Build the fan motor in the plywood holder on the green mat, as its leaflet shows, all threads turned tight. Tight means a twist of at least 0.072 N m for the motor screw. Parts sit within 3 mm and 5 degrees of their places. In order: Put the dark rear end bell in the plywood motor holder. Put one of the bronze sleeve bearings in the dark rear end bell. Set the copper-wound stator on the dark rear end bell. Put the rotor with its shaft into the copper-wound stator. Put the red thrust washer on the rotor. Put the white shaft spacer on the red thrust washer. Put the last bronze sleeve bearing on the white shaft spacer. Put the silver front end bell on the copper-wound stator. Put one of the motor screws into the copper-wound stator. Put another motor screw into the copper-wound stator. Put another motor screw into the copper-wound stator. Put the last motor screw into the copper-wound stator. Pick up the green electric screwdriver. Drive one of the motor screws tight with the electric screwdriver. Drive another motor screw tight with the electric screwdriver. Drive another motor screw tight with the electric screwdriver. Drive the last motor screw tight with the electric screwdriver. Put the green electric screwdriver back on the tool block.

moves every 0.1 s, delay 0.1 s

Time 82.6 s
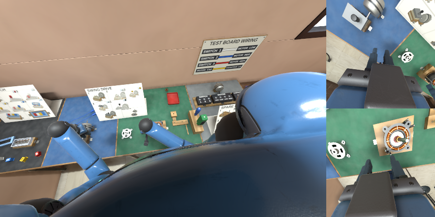C562 R470694303498599516599500512062e544652258 L373675294488598517583500556022e430650230

R448512493499502500500
R448512496
R447512499499501501500
R448512502499502501500
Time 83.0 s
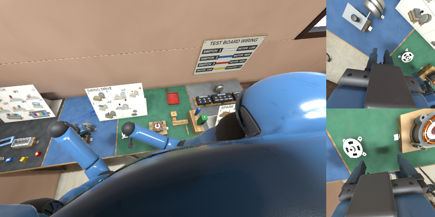C562 R447700301499599515600499509094e526650265 L373675294488598517583500556022e430650231

R451511505499502500500
R456510507499501500500
R467507506499501501500
R479504503
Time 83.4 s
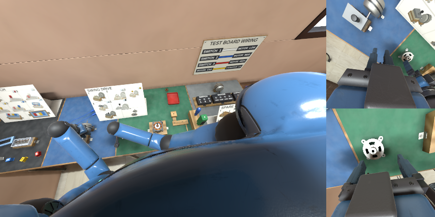C562 R427705303500599514600499507094e505643270 L374676294488598517583500556022e431650230

R491502501
hold
hold
hold
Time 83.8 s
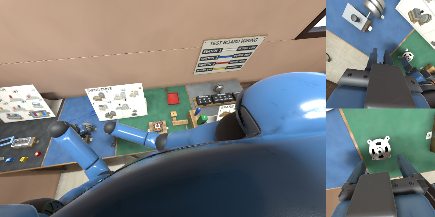C562 R423706303499599514600500506094e500641272 L373675294488598517583500556022e430650231

R500500501
hold
hold
hold
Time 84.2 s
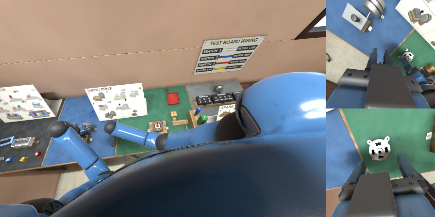C562 R423706303499599514600500506094e500641272 L373676294488598517583500556022e431650230

R500507503
R499515507
R498519509
R499522508
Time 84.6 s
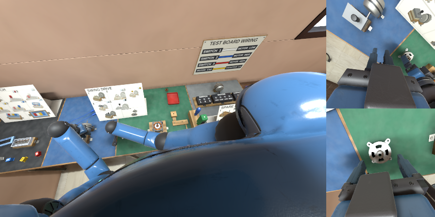C562 R423709305499599514600500506094e499640273 L373675294488598517583500556022e430650231

R499522506
R500521504
R500517502
R500512501
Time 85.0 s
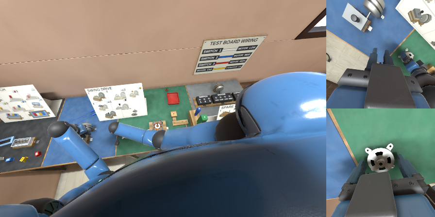C562 R423720308500599514600500506094e496638275 L373676294488598517583500556022e431650230

R501506501
hold
R500500500
hold
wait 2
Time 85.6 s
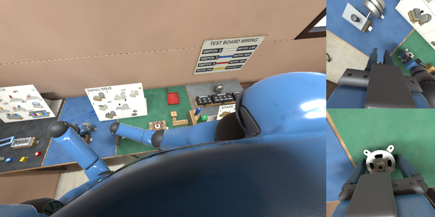C562 R423722308499599514600500506094e494637276 L373675294488598517583500556022e430650230

hold
R500500500500501500460
R500500500500501500460
R500499500500500500460
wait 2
